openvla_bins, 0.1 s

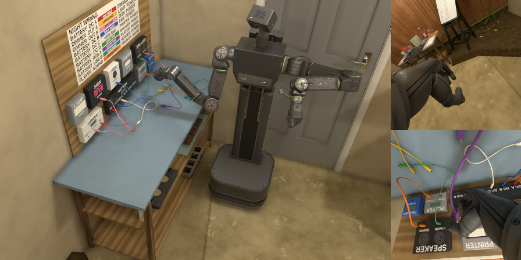R -239 -373 2210, -39 -64 66, -55 74 39, 6, tips 16 25 91, 15 50 92, 6 38 52, -8 37 47, -19 36 43. L 453 -23 1706, -17 76 63, -2 -64 77, 12, tips 14 -22 91, 14 -57 91, 5 -36 62, -8 -34 56, -18 -33 50. Base. Camera 2120, 3 -77 -64

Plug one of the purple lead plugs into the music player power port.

120 132 147 134 137 115 0 128 128 128 128 128 128 128 128 128 128 128 128 128 128 128 128 128 128 128 128 128 37 128 128 128 128 128 128 128 128 128 128 128 128 128 128 128 128 128 128
